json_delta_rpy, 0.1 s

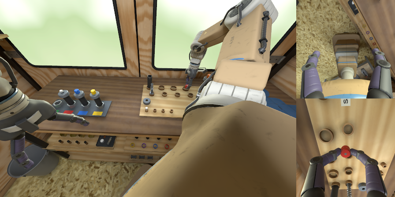R 203 -690 97, -1 -1 -100, -51 86 0, 17, tips 0 -17 145, 0 16 146. L 347 -2 253, 0 0 -100, 0 -100 0, 126, tips 0 75 146, 0 -74 147. Base. Head -52 45. Camera 77 -68 541, 43 -55 -71, -79 -62 0

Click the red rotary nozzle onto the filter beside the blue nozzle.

{"right": {"position": {"x": 5.6, "y": 11.3, "z": 5.1}, "rotation": {"roll": -0.2, "pitch": 0.1, "yaw": 4.2}, "grip": 0.01}}
